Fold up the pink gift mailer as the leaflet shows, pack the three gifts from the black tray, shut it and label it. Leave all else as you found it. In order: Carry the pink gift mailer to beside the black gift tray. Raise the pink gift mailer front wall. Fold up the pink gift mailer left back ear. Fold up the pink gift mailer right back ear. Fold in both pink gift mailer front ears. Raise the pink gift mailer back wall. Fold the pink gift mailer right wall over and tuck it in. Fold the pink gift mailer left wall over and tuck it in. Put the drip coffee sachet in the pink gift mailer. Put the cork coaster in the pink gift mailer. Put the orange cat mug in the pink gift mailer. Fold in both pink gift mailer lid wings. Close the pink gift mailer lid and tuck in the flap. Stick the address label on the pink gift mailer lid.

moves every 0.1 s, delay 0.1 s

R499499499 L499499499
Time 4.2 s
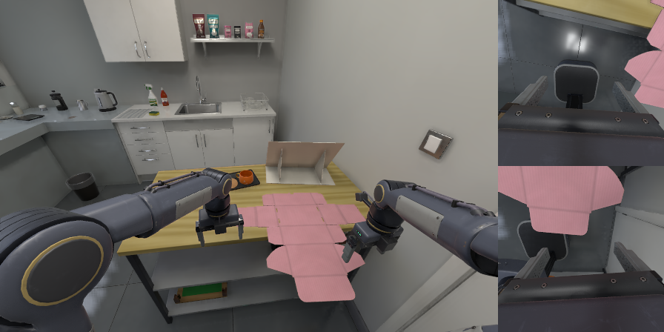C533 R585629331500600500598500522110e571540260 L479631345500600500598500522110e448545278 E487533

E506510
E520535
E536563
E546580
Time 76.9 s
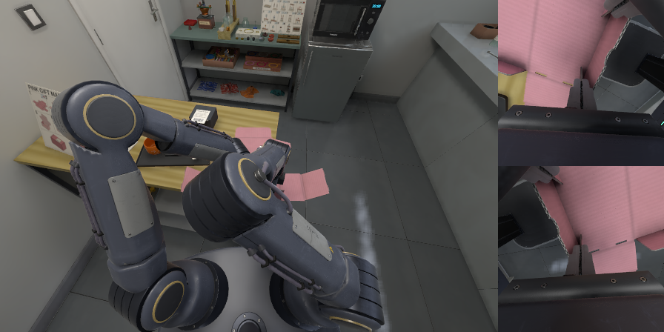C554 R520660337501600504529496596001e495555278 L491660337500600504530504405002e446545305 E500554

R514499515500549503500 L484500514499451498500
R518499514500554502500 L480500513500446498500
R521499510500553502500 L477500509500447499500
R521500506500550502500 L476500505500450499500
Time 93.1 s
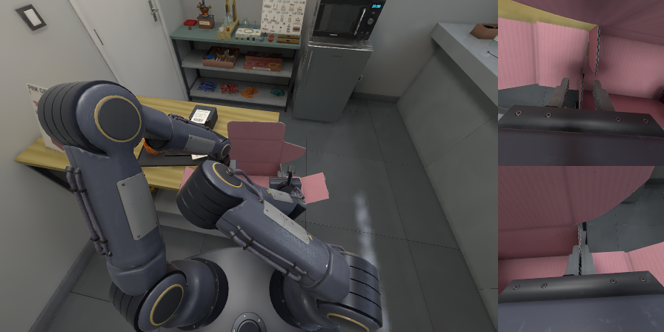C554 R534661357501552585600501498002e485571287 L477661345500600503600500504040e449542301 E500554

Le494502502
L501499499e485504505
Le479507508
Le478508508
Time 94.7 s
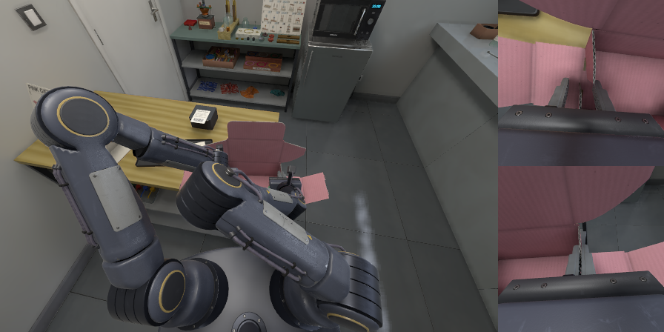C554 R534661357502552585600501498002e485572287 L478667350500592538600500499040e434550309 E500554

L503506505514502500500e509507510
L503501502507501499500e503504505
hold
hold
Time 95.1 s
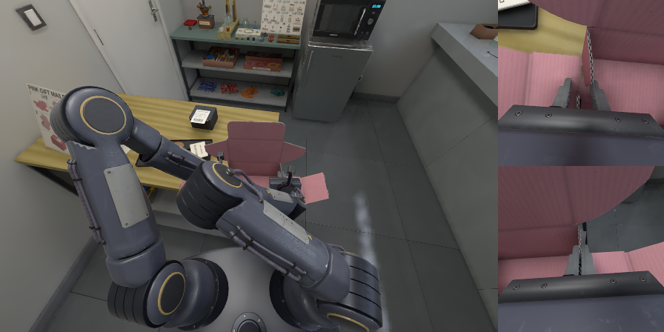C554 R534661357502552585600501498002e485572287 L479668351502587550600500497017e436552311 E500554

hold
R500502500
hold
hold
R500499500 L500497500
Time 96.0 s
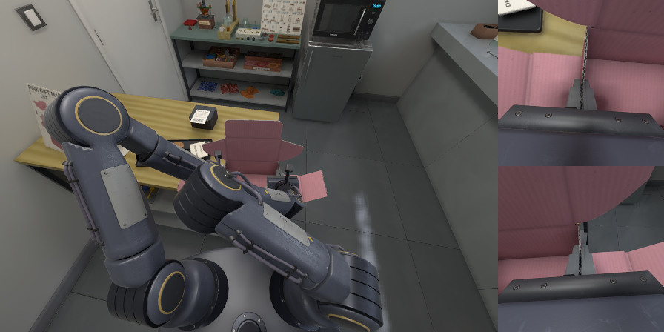C554 R529660360501552585600500498002e485570283 L474668353501586551600500498002e433551310 E500554

R473500515501498500500 L474499511499498500500
R474499514501498500500 L475499510500498500500
R476499513501498500528e493506491 L477499509500498499500
R485500507 L486501505
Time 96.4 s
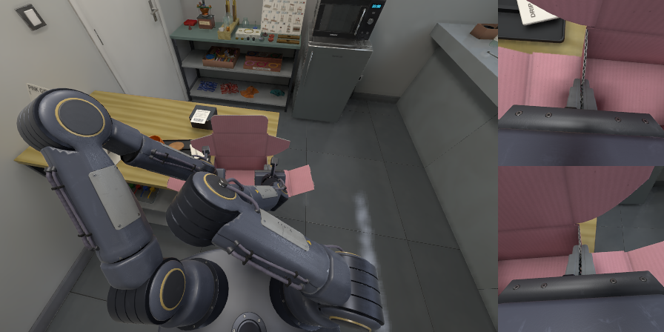C554 R519660365499552585600500501002e484569280 L464667358499586550600500500002e429551307 E500554

R496498501499499500500 L496503502
R502486492491499500500e521468494 L501503499
R505474485482500500500e546438488 L501503499
R511473482478500500510e569429494 L501502498
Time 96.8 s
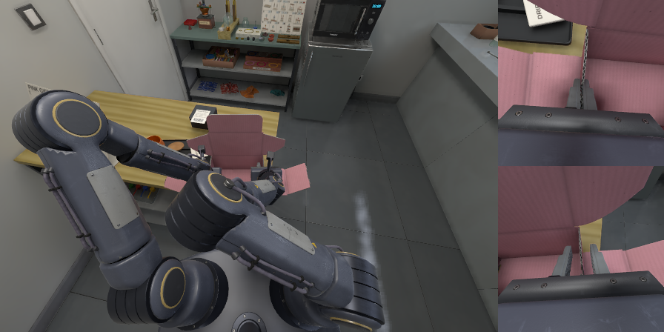C554 R516656365498560580600500502030e486565277 L461669359500587550600500501002e427551307 E500554

R520479484478500500500e589435508
R527485488478500499500
R534490490478500499500
R541495493479501499500e597486521
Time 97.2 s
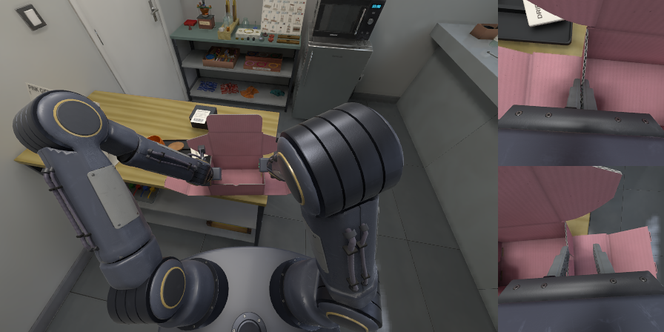C554 R527648358499585553600500501040e534535282 L461669359500587550600500501002e426552307 E500554

R546498494479501500500e576498516
R550502494479500501500
R554505496481500500500
R554508498484500500500
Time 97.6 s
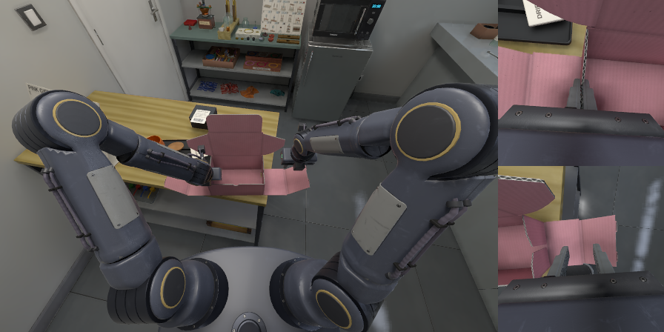C554 R548649357500597525600500501040e561536288 L461669359500587550600500501002e426552307 E500554

R553509500486500500500
R554509501487500499500
R549513501488500499500
R539522500490500500500
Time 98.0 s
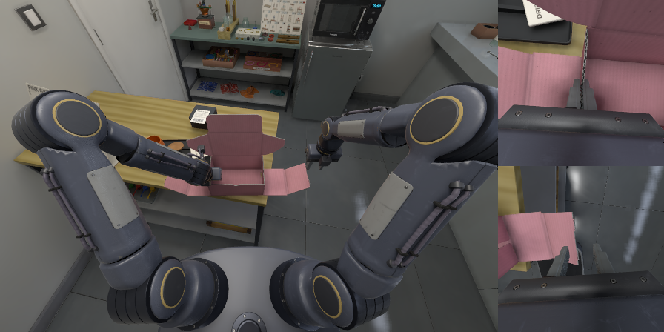C554 R568652357500600508600500501040e569540294 L461669359500587550600500501002e426552307 E500554

R525533500494500500500
R509544499
R501540499
R499522499
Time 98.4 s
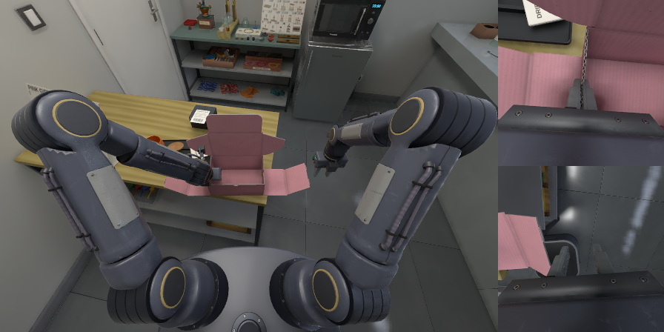C554 R577668357500600500600500501040e573548305 L461669359500587550600500501002e426551307 E500554

hold
hold
hold
R500499499
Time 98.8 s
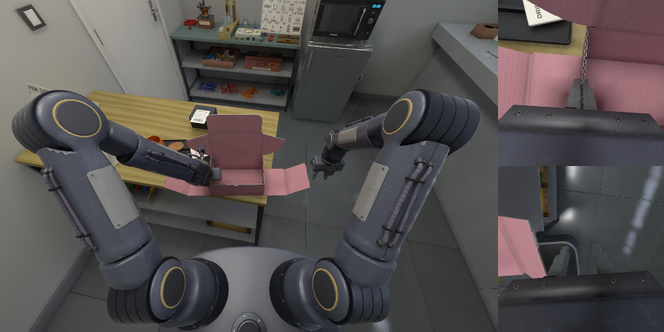C554 R577671358500600500600500501040e573551308 L461669359500587550600500501002e426552307 E500554

R498500499
R486502499500500506500
R471505500500500513500
R462506500500500516500
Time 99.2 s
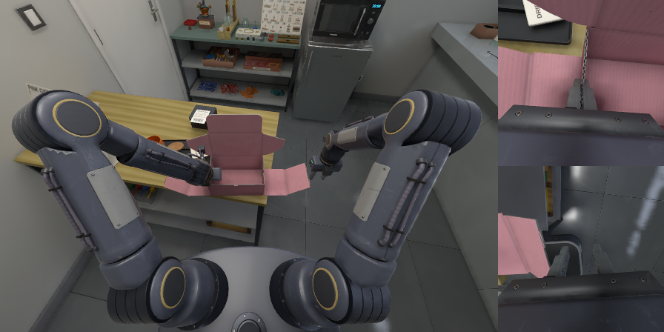C554 R573672358494600500600506501040e573551309 L461669359500587550600500501002e426552307 E500554

R457505499500500517500
R454505499500500514500
R459507500499500510500
R468502500499500518500
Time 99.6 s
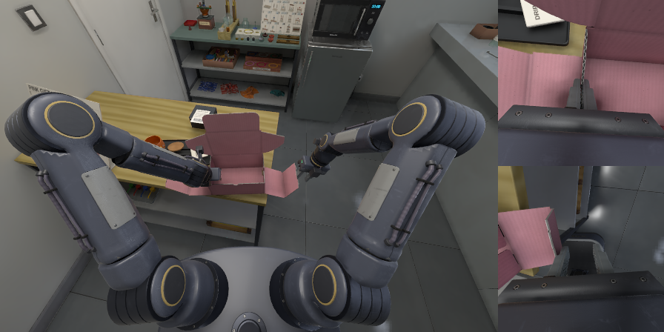C554 R553674358471596500596529501040e579556311 L462668360505585552600494500003e423552307 E500554

R477494500499500529500
R479487499500500535500
R476482498500500537500
R471479499500500534500
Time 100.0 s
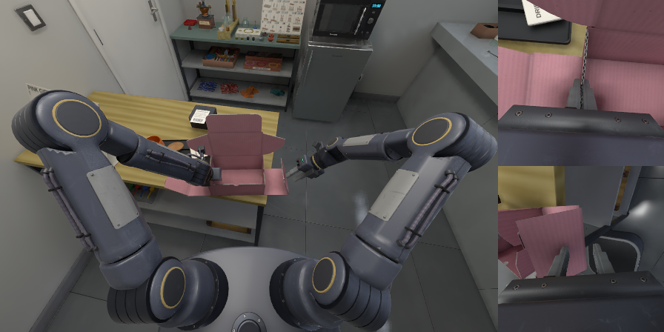C554 R544670357435576499576565501040e593564309 L461669359500587550600500501002e426552307 E500554

R468478499500500527500
R467479499500500515500
R466479498500500502500
R466481498500500489500
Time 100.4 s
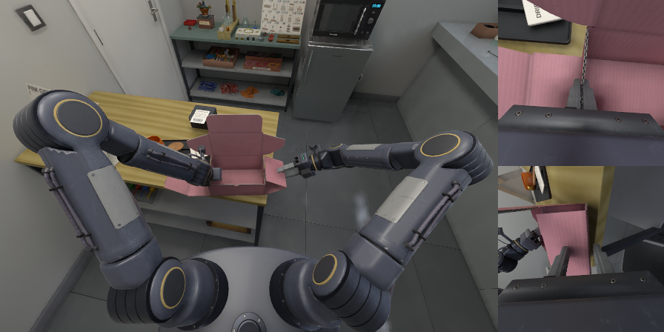C554 R531662357414552499552586500040e604575309 L461669359499587550600500501002e426552307 E500554

R467484498500500479500
R470488498500500472500
R476492499501500472500
R486494500501500481500
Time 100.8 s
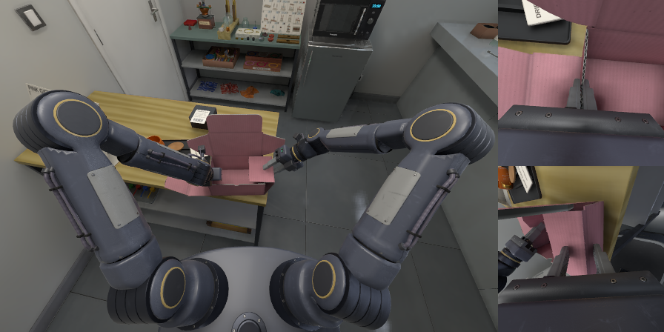C554 R519656357435576499576565501040e587558309 L461669359500587550600499501002e426552307 E500554

hold
R501499500
hold
hold
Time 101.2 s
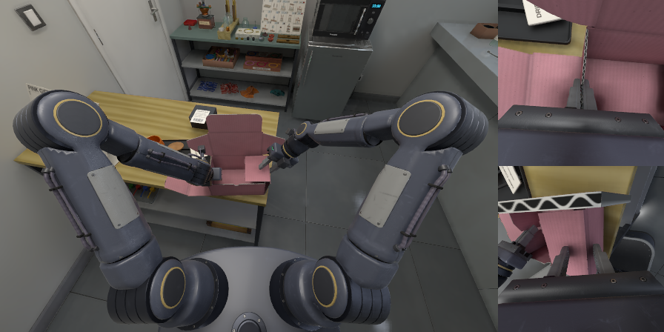C554 R517655357444583499583556501040e577552308 L461669359499587550600500501002e426552307 E500554

R493501499500500492500
R489503499500500484500
R489508499500500480500
R494515499500500479500
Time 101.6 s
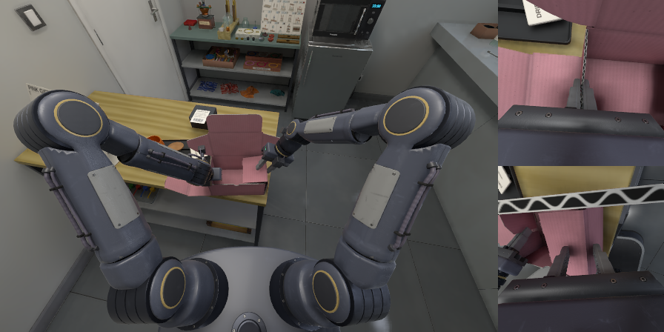C554 R514656357460592499592540501040e565549308 L461669359499587550600500502002e427552308 E500554

R498521499501500479500
R499524499501500479500
R501525498500500479500
R503523499500500479500
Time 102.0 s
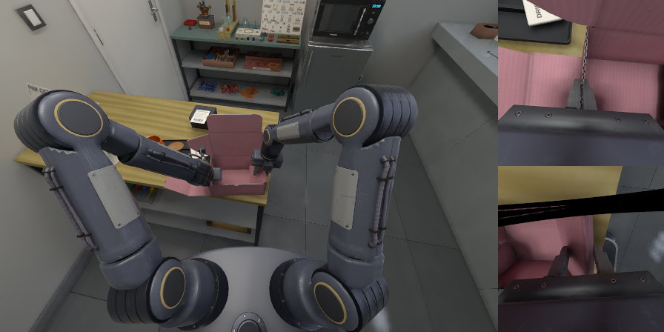C554 R513666357491600500600509501040e544550311 L461669359499587550600500501002e427552307 E500554

R506516499500500480500
R508510499500500481460
R509507498500500487500
R509506498500500493500
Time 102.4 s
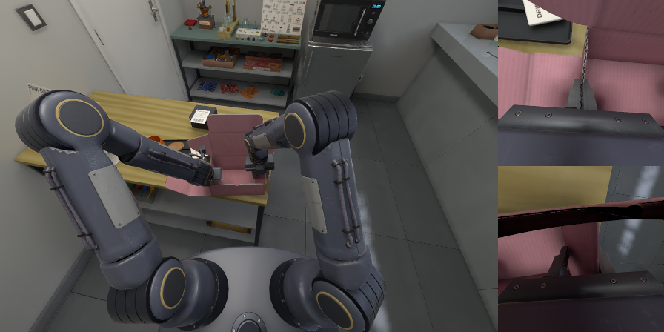C554 R515670358513599501599487501042e530553310 L462669359499587550600500502002e427552308 E500554

R509505498
R509505498
hold
hold
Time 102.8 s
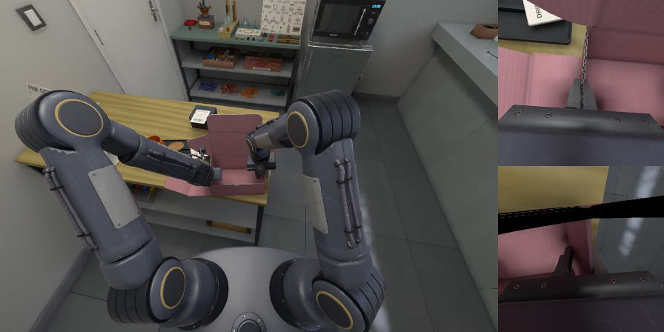C554 R516669358510600501600490501025e531552310 L461669359499587550600500502002e426552308 E500554

hold
hold
hold
R504506497
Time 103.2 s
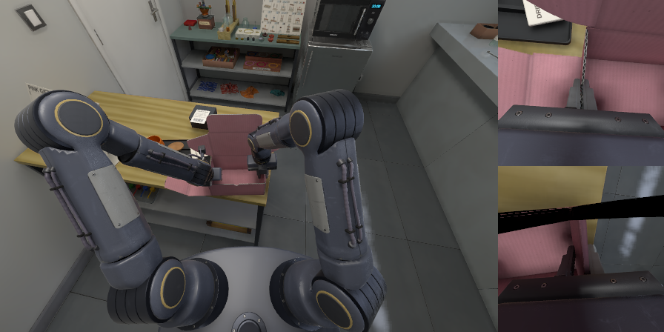C554 R516669358509600501600491501018e532552310 L461669359499586550600500502002e426552308 E500554

hold
hold
hold
hold
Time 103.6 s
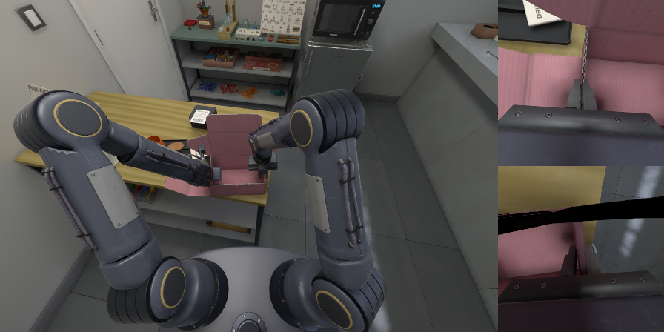C554 R516669358509600501600491501013e532552310 L461669359500586550600500501002e426552308 E500554

hold
hold
R502506497499501490523
hold
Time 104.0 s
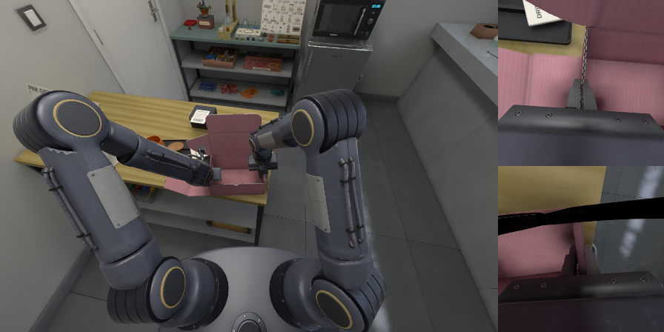C554 R516669358508600501600492501012e533552310 L461669359500586550600499501002e426552308 E500554

hold
hold
hold
hold
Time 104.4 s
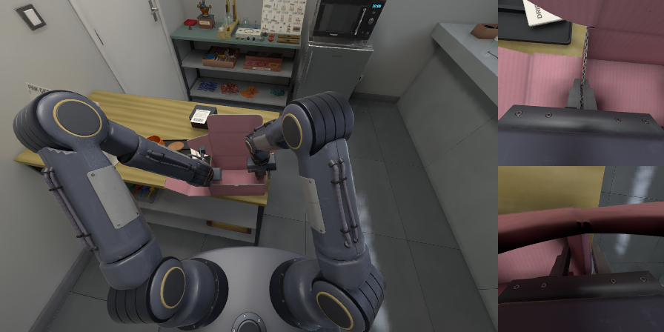C554 R517671357515599500599485501035e529553310 L461669359500586550600500501002e426552307 E500554

hold
hold
R501501499500500498500 L500501499
R504502499500500496500
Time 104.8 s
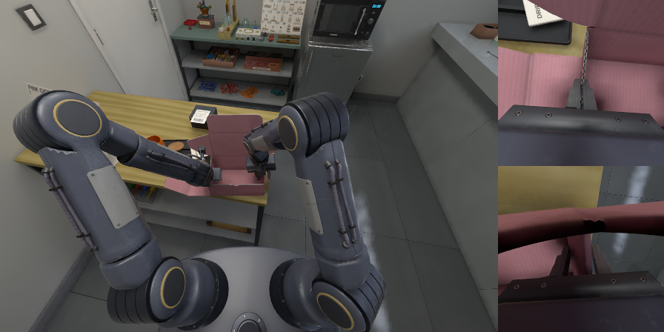C554 R517671357518598500598482501035e527554310 L461669359500586550600500501002e426552307 E500554

R507502499500500494500
R508503499500500495500
R506504499
R505508499
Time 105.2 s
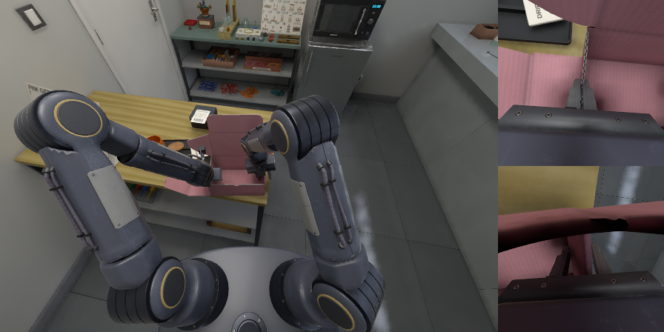C554 R519672357523597500597477501035e524555310 L462669359500586550600500501002e427552308 E500554

R505512499
R505514499
R506515499
R506516499
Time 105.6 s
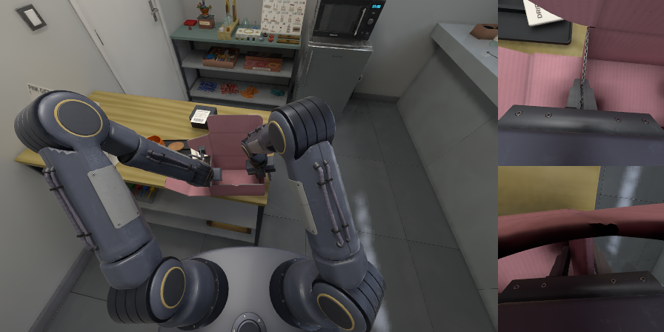C554 R519674358523597500597477501035e524556311 L462669359500586551600500501002e426552308 E500554

hold
R506515498
hold
L500501499499500500528
R506511498
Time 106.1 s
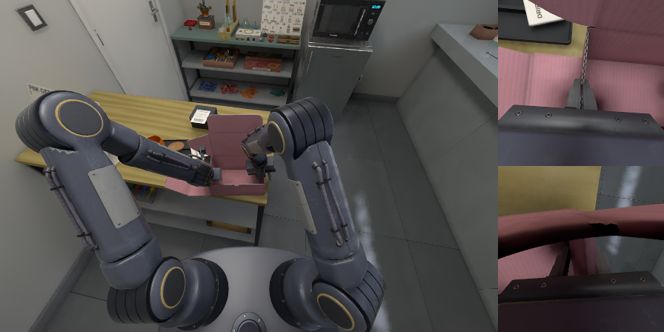C554 R519675358524597501597476501035e523557312 L462669360500586551600500501002e427552309 E500554

R506507498
R506505499 L501501500
L502499500
L501492498497500501500
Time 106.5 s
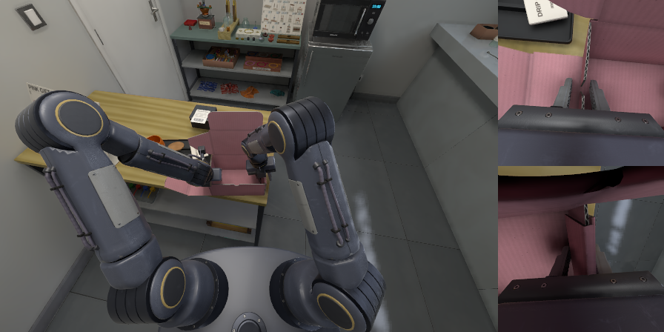C554 R519674358524597500597476501035e524557311 L461670359500587550600500501031e427552308 E500554

L500481496494500501500
L500473496492500500500e502480475
L500470496491500499500e487487476
L497466494488500500500e476494477
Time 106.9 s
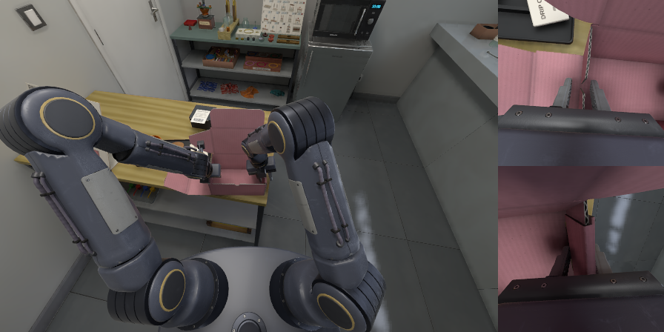C554 R520674358524597500597476501035e523557312 L461661358499591542600500502031e426545299 E500554

L492464492484500500510
L480472493483500499500
L467484495483500499500
L456494497483500500500
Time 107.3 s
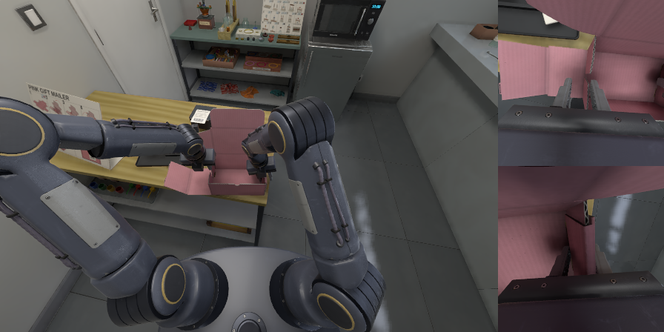C554 R520674358524597500597476501035e524557312 L456649356500597524600500502031e419544293 E500554

L451499498484501500500
L450503499489501500500
L449505499494500500500
L449506500e483508495
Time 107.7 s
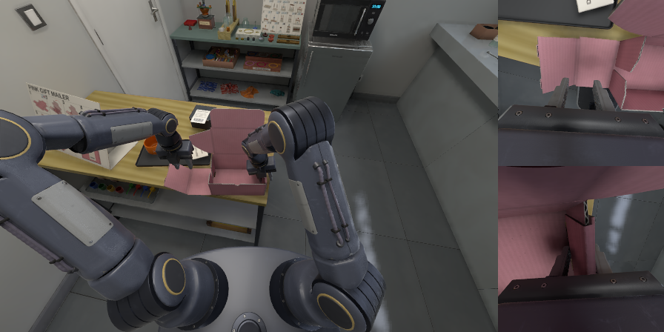C554 R520674358524597500597476501035e524557311 L433648355501600501600499501041e410549291 E500554

L449508500499500501500e483509495
L451509500e485509496
L452510500
L461517501
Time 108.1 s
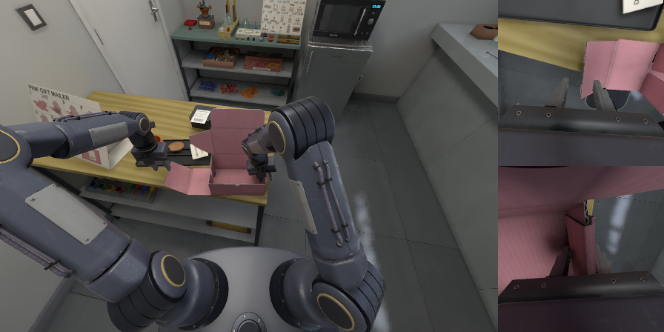C554 R520674358524597500597476501035e524557311 L413652355501600500600499501041e405552290 E500554

L473527500
L488538500
L498544500
L502530499
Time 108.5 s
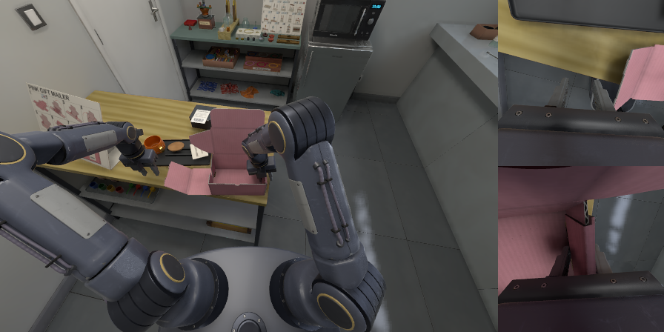C554 R520674358524597500597476501035e524557312 L401663356501600500600499501041e399558293 E500554

L502511499
hold
hold
hold
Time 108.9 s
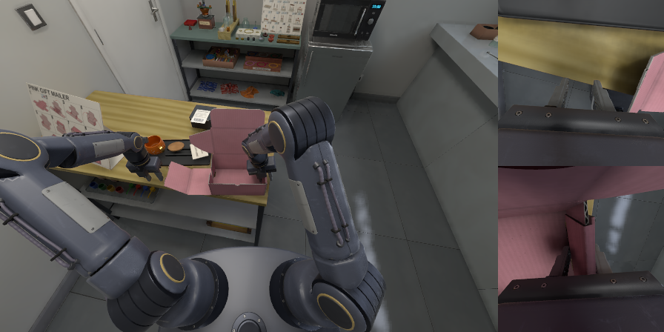C554 R520674358524597500597476501035e524557311 L401671356500600500600500501041e398562296 E500554

hold
hold
L502499500
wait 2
L501499499
hold
L508500500500500497500
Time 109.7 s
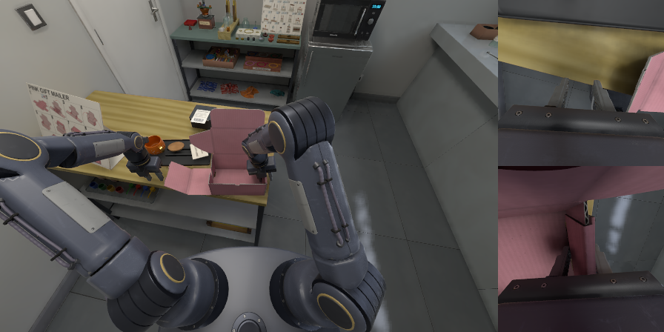C554 R520674358524597500597476501035e524557311 L401671356500600500600500501041e398562296 E500554

L524503501500500491500
L536505501500501486500
L543505501501501483500e487515500
L543504500501500485500
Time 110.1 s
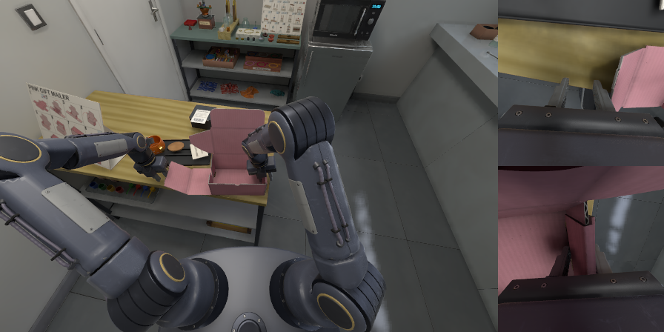C554 R520674358524597500597476501035e524557311 L414673356519598500598481500040e395566296 E500554

L541505499500500489500
L537502499500500487500
L527495499500500476500
L523488500500500466500
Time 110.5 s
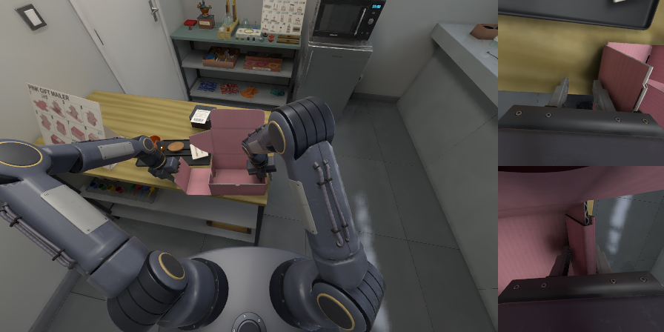C554 R520674358524597500597476501035e524557311 L428674356536593500593464501040e393569298 E500554

L525484500500500462500
L530480500501500464500e471549487
L533479500501500469500
L536479499500500477500
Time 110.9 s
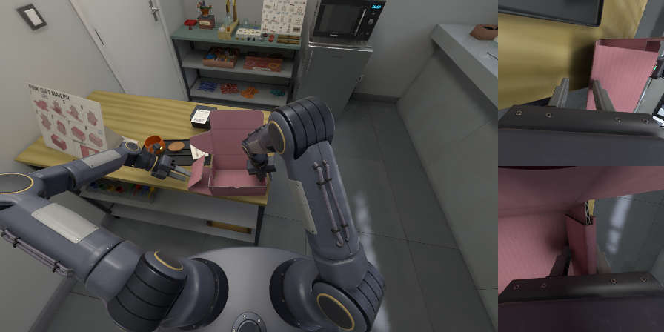C554 R520675358525597500597475501035e524557312 L438667357578563501563422500040e381587292 E500554

L539481499500500491500
L539484499500500506500
L536487499500500518500
L532490499499500526500
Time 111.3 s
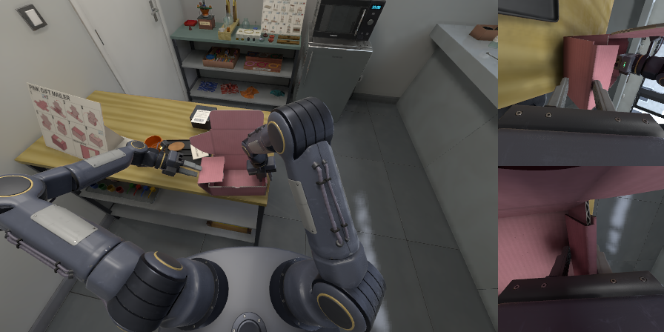C554 R520675358525597500597475501035e524557312 L452658357583556501556417500041e380589292 E500554

L528494499499500530500
L520496499500500526500
L509498499500500514500
hold
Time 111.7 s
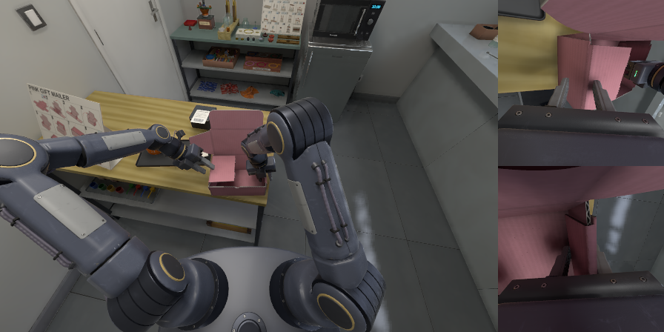C554 R520675358525597500597475501035e523557312 L462655357558582501582442501040e395566298 E500554

hold
hold
hold
L507501499500501509500
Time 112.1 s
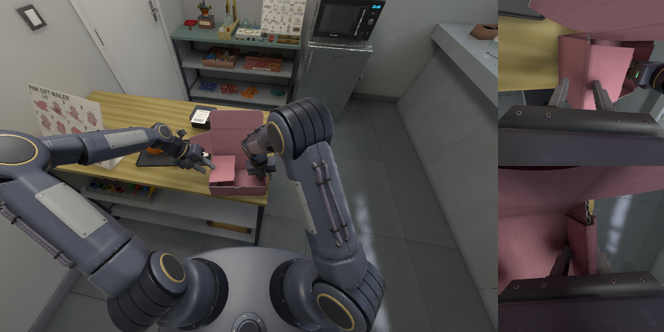C554 R520675358525597500597475501035e523557312 L462655357557582501582443501040e397564298 E500554

L511503499500501517500
L511509499500500520500
L507516499500500521500
L503522500500500522500e534494520
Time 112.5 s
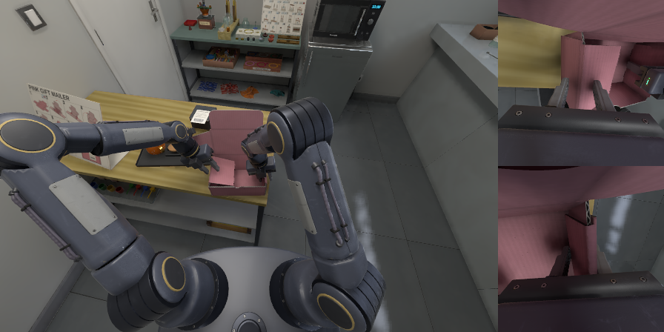C554 R520675358525597500597475501035e523557312 L465657357536593500593464501041e407558302 E500554

L500525500500500522500e535499522
L494532499499500523500
L496530499500500522500
L494518499500500522500
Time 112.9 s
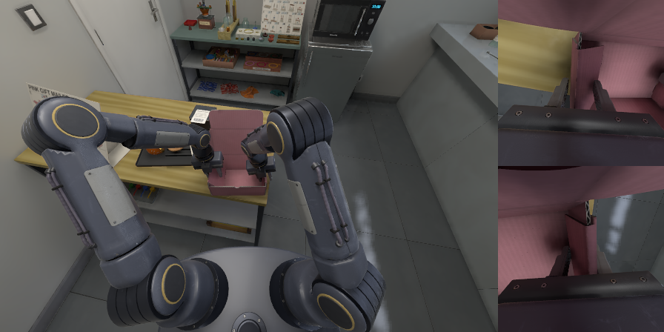C554 R520674358525597500597475501035e523557312 L466668357503600500600497500041e426556313 E500554

L489514498500500520460
L488511498500500515500
L489509498
L489508498499499505500
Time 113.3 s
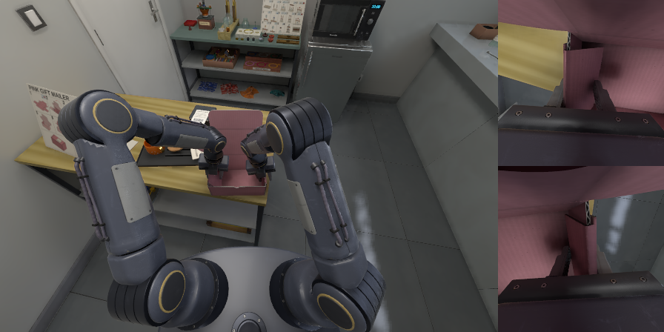C554 R519674358525597500597475501035e522557312 L464669357486599501599514500040e435556316 E500554

L489506498
hold
hold
L493507498499500508500
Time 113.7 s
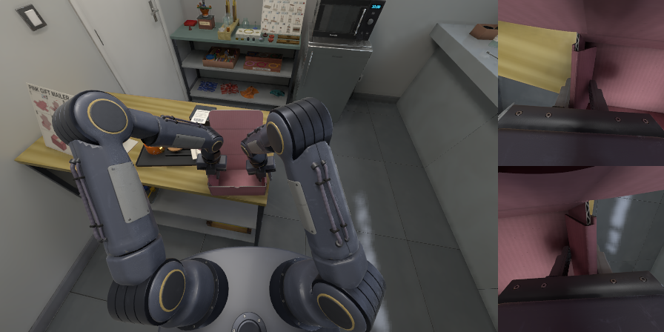C554 R520674358525597500597475501035e523557312 L463669357490599501599510501024e433556315 E500554

hold
hold
hold
L497507498
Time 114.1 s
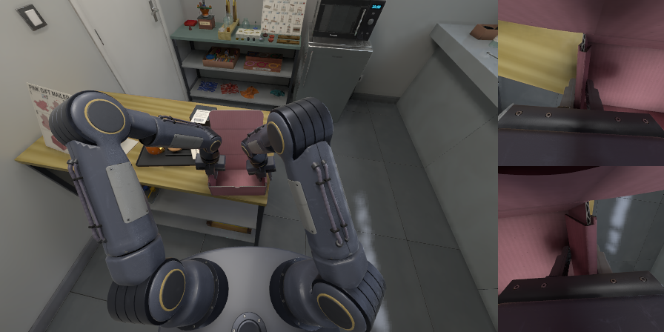C554 R520674358525597500597475501035e523557312 L462669357491600501600509501015e432556314 E500554

hold
hold
hold
hold
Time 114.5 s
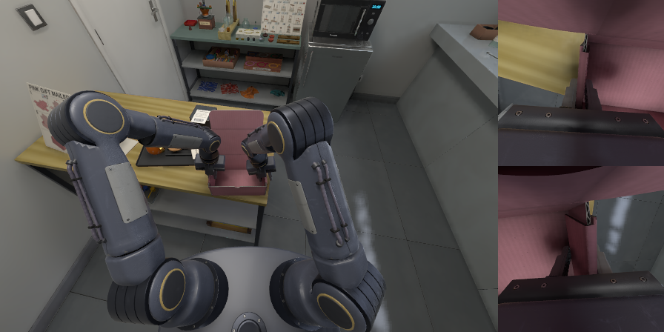C554 R520674358525597500597475501035e524557312 L462669357491600501600509501013e432556314 E500554

hold
L498506498499500510523
hold
hold
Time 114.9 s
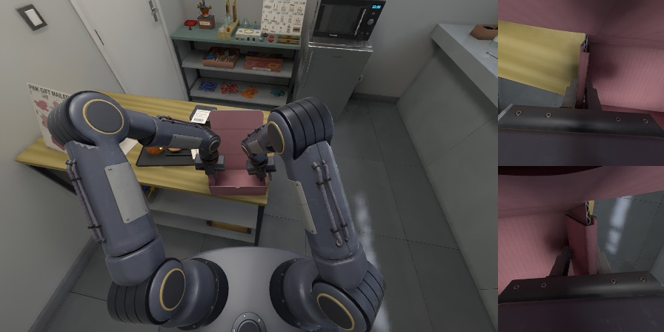C554 R520674358525597500597475501035e523557312 L462670357491600500600509501020e432556314 E500554

hold
hold
L499500499500500504500
L499501499500500504500
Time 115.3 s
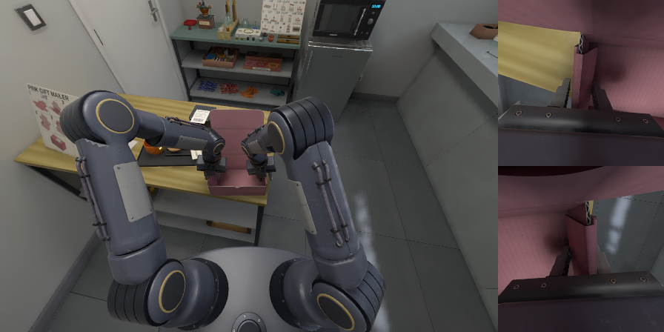C554 R520674358525597500597475501035e523557311 L461671357483599500599517501036e436557316 E500554

L496502499500500505500
L493501500500500506500
L493502500500500505500
L496504499
